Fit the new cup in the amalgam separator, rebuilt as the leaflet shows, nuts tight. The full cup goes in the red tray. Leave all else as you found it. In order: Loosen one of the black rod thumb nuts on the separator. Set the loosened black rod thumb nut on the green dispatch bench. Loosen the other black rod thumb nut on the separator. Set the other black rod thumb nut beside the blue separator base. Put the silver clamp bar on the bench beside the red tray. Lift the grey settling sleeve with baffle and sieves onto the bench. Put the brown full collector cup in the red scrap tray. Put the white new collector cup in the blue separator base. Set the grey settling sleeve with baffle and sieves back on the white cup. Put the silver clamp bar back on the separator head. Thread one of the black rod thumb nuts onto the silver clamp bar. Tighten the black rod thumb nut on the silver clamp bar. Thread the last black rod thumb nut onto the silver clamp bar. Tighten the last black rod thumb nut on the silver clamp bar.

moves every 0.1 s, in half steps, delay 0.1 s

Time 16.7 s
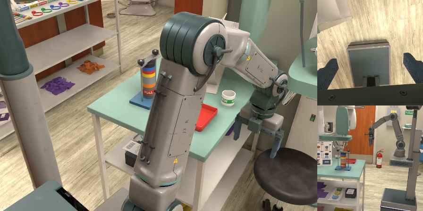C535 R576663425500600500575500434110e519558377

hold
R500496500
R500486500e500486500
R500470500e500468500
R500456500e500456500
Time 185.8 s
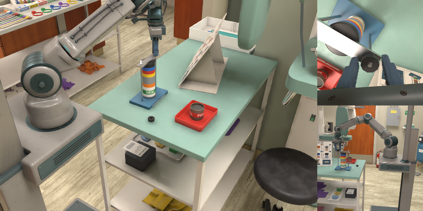C535 R499653570500600500469500595038e490567487

R500500500500388500500e525532487
R500500500500396500480
R502500499500434500500
hold
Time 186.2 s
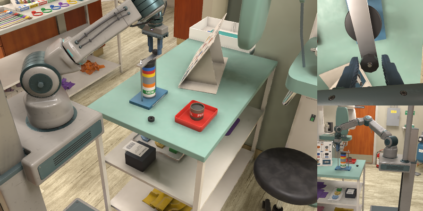C535 R499653570500600500412500547027e494572485

R500500500500496500500
R500500500500508500500
R500500500500546500500
R500500500500590500500e484480509
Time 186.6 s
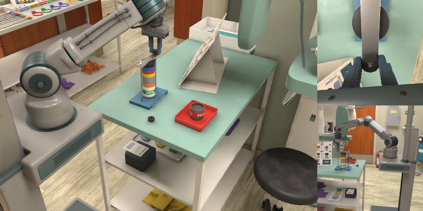C535 R499653570500600500412500548027e493571485

R500500500500610500500
R500500500500614500500
R500500500500614500500
R500502500500614500500e477474512
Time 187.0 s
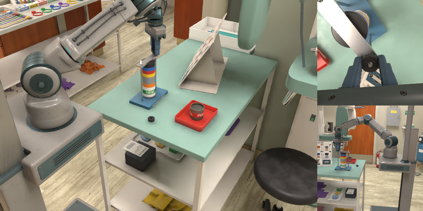C535 R499653570500600500473500596027e488565488

R500502500500614500500
R500502500500614500500
R500502500500614500500
R500502500500614500500e475478513
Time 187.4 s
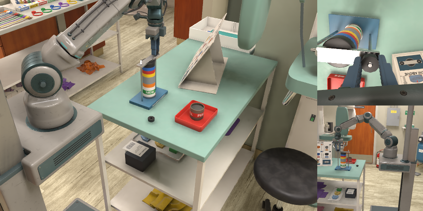C535 R499653570500600500554500584027e482560491

R499502498502614499500
R499502498502614499500
R499502498500616500500
R497502499500614500500
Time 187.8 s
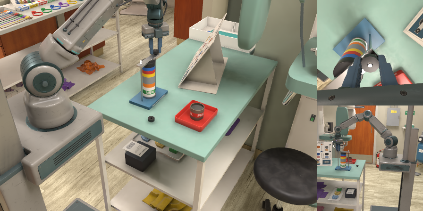C535 R499653570500600500599500516027e476556495

R497502499500614500500e474486516
R497502499500614500500
R497502499500614500500
R497502499500614500500
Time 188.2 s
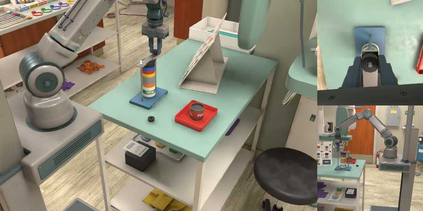C535 R499653570500600500578500437027e470553499

R497502499500614500500
R497502499500614500500
R497502499500614500500e475492517
R497504499502614499500
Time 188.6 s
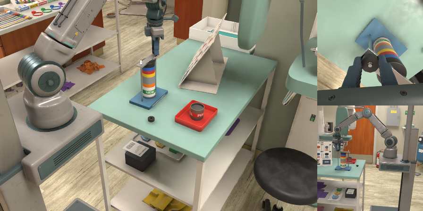C535 R499653570500600500505500400027e464550503

R497504499502614499500
R497504499500614500500
R497504499500614500500
R497504499500614500500e475498517
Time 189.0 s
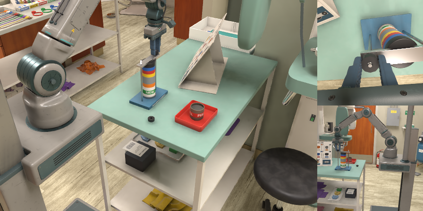C535 R499654570500600500429500429027e458549508

R497504499500614500500
R497504499500606500500
R497504499500568500500
hold
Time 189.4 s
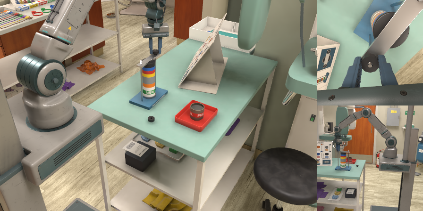C535 R499654570500600500400500500027e453549511

hold
hold
R498504501500454500511
R498504501500408500500
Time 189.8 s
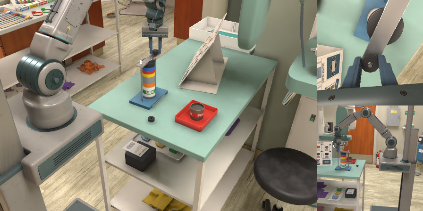C535 R499654570500600500400500502027e454549511

R500502500500388500500
R499500498500388500500e531500476
R499500498500388500500
R500500500500388500500
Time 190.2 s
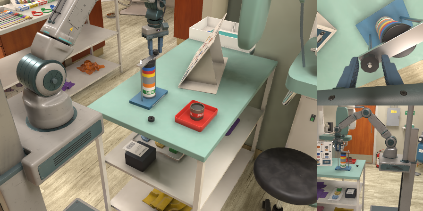C535 R499654570500600500429500429038e460550506

R501500502500388500500
R500498500500390500500
R500498500500390500500e532508478
R500500500500388500500
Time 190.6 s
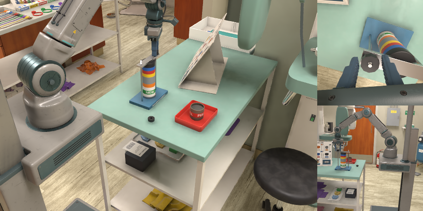C535 R499654570500600500503500400038e465551502

R500500500500388500500
R500500500498390501500
R500500500500390500500
R502500499500388500500e532516478
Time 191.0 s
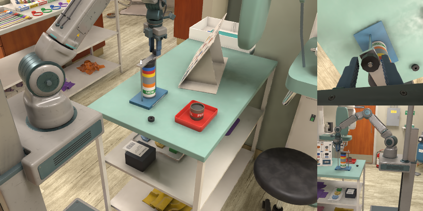C535 R499654570500600500575500434038e471553498

R499500498499388498500
R500500500500390500500
R498500501498390501500
R502500499500390500500e533522481
